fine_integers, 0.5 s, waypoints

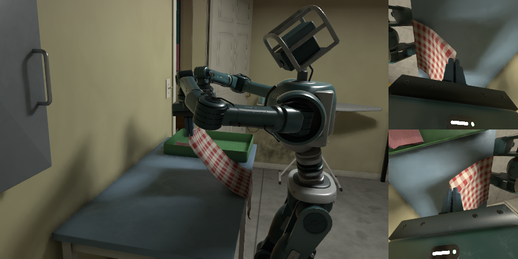R 431 -126 232, -9 9 -99, -100 -1 9, 2. L 430 130 232, -8 -8 -99, 100 0 -8, 2. Base. Camera 127 1325 561, 23 -94 -25, -97 -24 2
43121,-12639,23173,-22259,22059,1965,194,43044,13041,23245,22064,22250,-1838,246,0,0,0

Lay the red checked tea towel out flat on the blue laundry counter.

57035,-12487,9654,-22106,21831,733,312,56765,13136,9779,21917,22113,-678,162,-3,4,0
